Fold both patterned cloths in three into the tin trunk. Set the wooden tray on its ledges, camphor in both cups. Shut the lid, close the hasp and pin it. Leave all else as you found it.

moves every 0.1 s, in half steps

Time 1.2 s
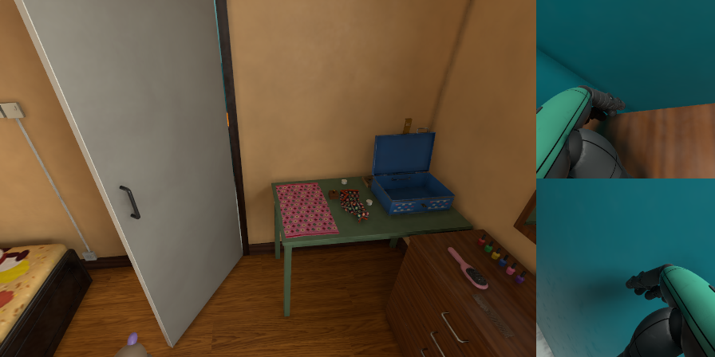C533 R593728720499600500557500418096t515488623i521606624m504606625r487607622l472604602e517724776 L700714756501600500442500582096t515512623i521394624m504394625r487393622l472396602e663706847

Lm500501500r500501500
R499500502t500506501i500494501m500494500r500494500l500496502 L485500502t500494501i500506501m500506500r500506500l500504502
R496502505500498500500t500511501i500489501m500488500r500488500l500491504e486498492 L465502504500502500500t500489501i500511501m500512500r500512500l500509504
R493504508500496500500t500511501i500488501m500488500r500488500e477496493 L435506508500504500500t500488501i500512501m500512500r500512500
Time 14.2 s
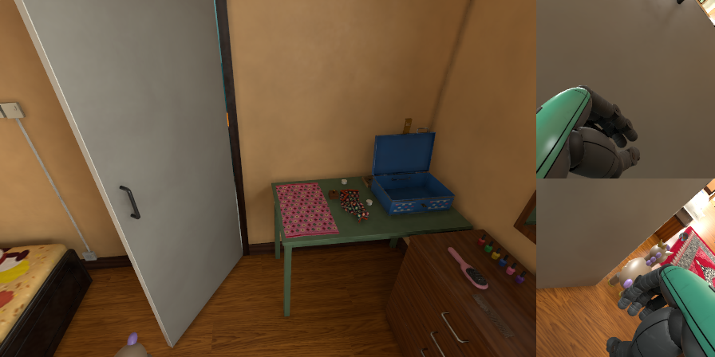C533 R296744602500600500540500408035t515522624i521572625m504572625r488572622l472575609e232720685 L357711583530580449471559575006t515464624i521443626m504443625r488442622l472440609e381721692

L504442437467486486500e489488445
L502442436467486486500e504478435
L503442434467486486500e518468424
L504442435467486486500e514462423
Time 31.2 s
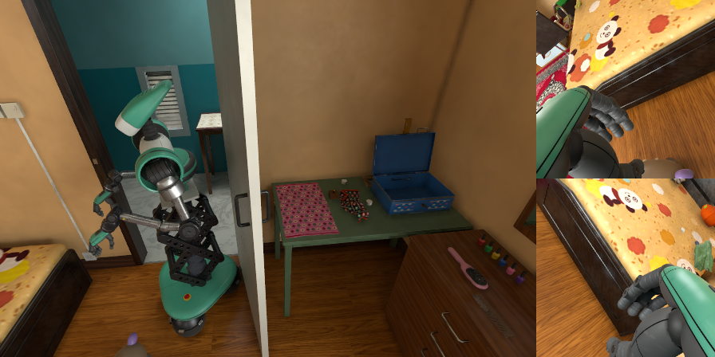C533 R266744541500600500416500445035t515522624i521572625m504572625r488572622l472575609e336720619 L299743473500600501595500531034t514478624i521428626m504428626r487428622l472426609e402721484

B500506498
B499507497
B499508497
B500509497
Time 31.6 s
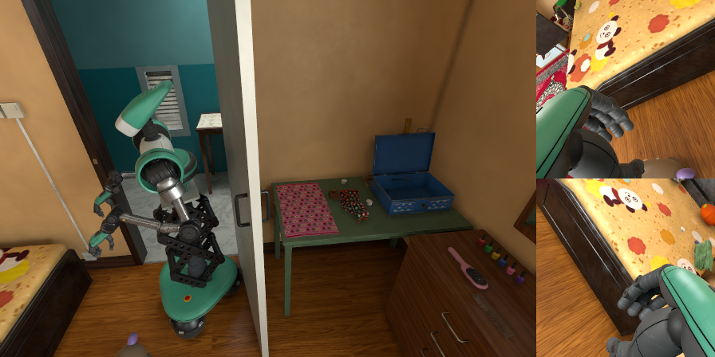C533 R268744540500600500416500446035t515522624i521572625m504572625r488572622l472575609e338720617 L300743471500600500595500530034t514478624i521428626m504428626r487428622l472426609e403721481

B500509497
B499509496
B499510496
B500511496
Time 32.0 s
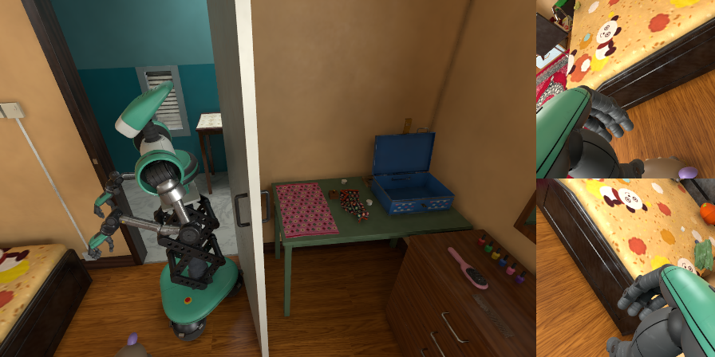C533 R269744537500600500415500447035t515522624i521572625m504572625r488572622l472575609e341720614 L301743468500600500596500529034t514478624i521428626m504428626r487428622l472426609e405721477

B500511496
B499511496
B499511496
B500511496
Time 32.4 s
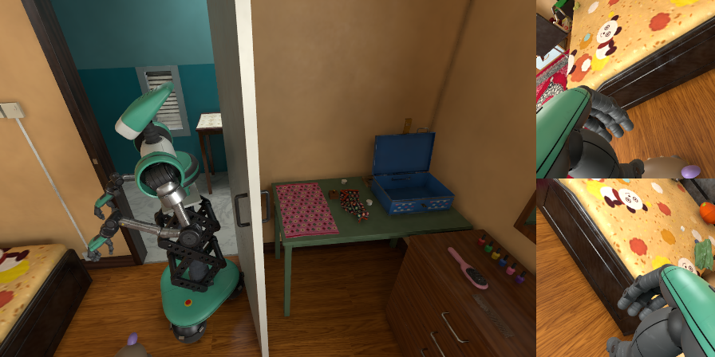C533 R271744535500600500415500447035t515522624i521572625m504572625r488572622l472575609e344720610 L302743465500600501596500528034t514478624i521428626m504428626r487428622l472426609e406721473

B500511496
B499511496
B499511496
B500511496
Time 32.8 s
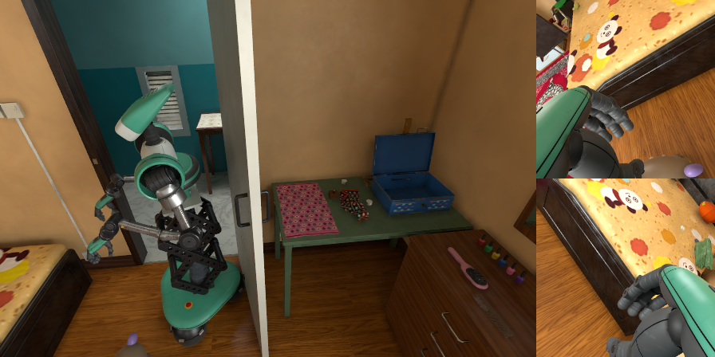C533 R274744531500600500414500449035t515522624i521572625m504572625r488572622l472575609e347720606 L303743462500600501596500527034t514478624i521428626m504428626r487428622l472426609e407721468

B500511496
B499510496
B499509497
B500508497
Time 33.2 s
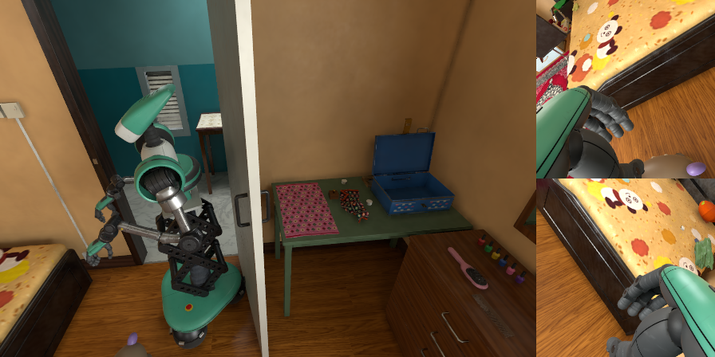C533 R275744529500600500414500449035t515522624i521572625m504572625r488572622l472575609e349720602 L304743458500600501597500526034t514478624i521428626m504428626r487428622l472426609e408721464

B500508497
B500507497
B499506498
B499505498
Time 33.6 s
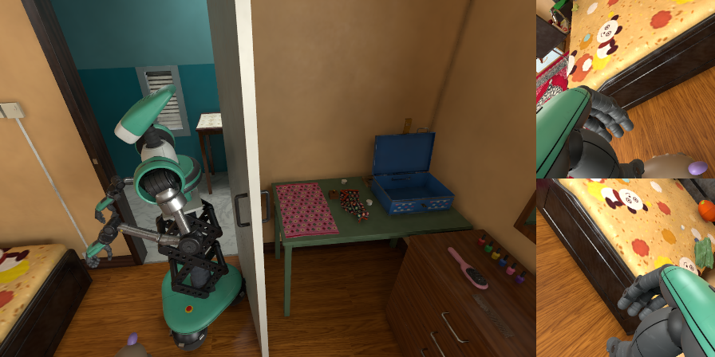C533 R276744527500600500413500450035t515522624i521572625m504572625r488572622l472575609e351720600 L305743456500600501597500525034t514478624i521428626m504428626r487428622l472426609e409721461

B500505499
B500504499
B500503499
hold
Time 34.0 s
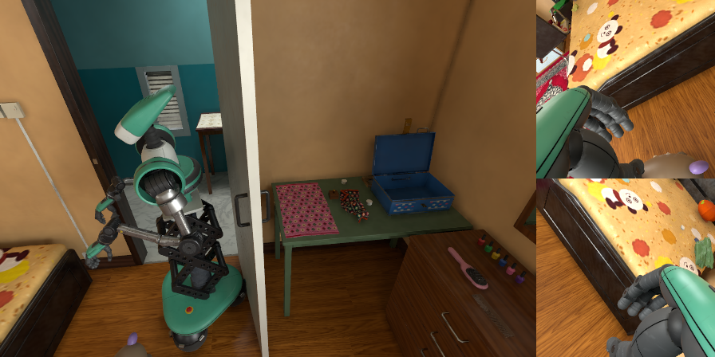C533 R277744526500600500413500450035t515522624i521572625m504572625r488572622l472575609e352720598 L305743455500600501597500525034t514478624i521428626m504428626r487428622l472426609e410721459

hold
hold
hold
hold
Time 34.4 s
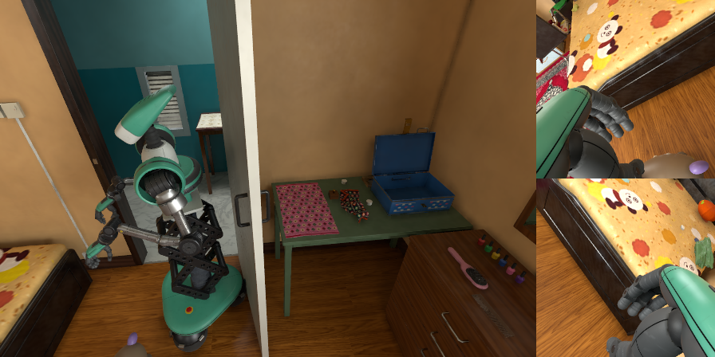C533 R277744526500600500413500450035t515522624i521572625m504572625r488572622l472575609e352720598 L305743455500600501597500524034t514478624i521428626m504428626r487428622l472426609e410721459

hold
hold
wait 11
B500503497
B502513488
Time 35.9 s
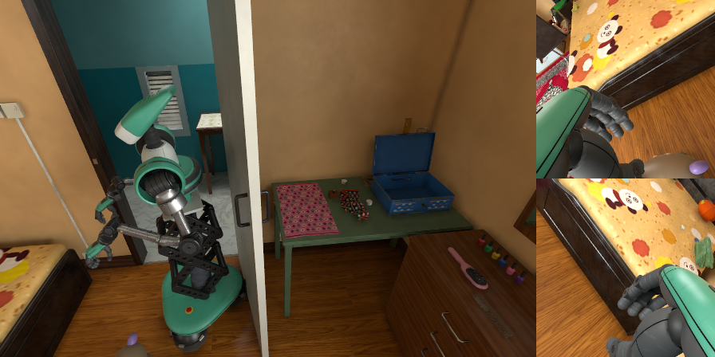C533 R277744526500600500413500451035t515522624i521572625m504572625r488572622l472575609e353720598 L305743455500600500597500524034t514478624i521428626m504428626r487428622l472426609e410721459

B504523478
B505527474
B504520480
B502510491
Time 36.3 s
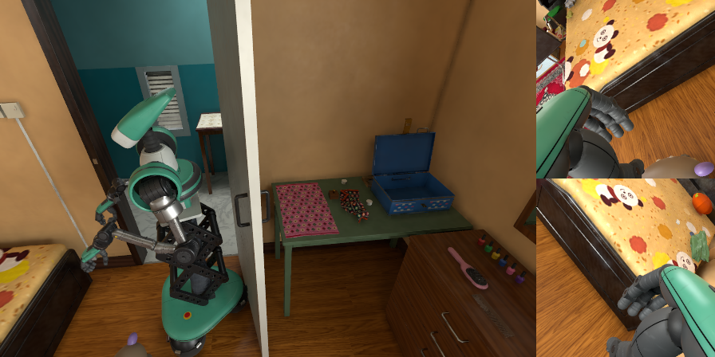C533 R280743521500600501410500456035t515522624i521572625m504572625r488572622l472575609e359720590 L303744449500600501598500518034t514478624i521428626m504428626r487428622l472426609e407721447

B500506499
B500509500
B500516500
B501522500
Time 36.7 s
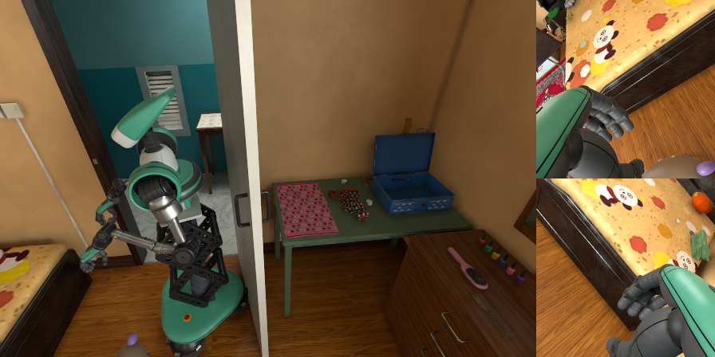C533 R280744520500600499410500456035t515522624i521572625m504572625r488572622l472575609e360720586 L303743448500600500598500518034t514478624i521428626m504428626r487428622l472426609e408721444

B501529500
B501533500
B501538500
B502542500
